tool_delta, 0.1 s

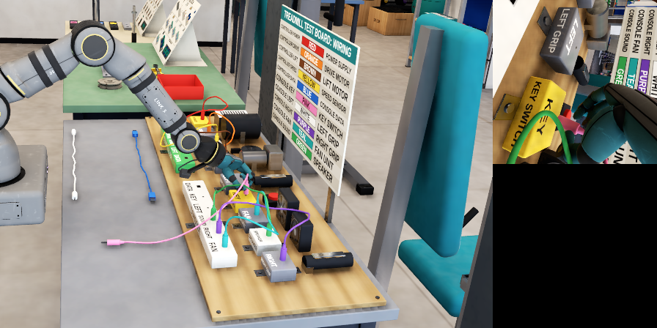R 57 677 1480, 65 68 -34, 46 0 89, 11, tips 14 23 91, 15 56 92, 5 37 62. Base. Camera 1542, 3 38 92, 100 -7 0

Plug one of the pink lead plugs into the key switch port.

R500500500500500500496t500503500i500496500m500500500 B500500500
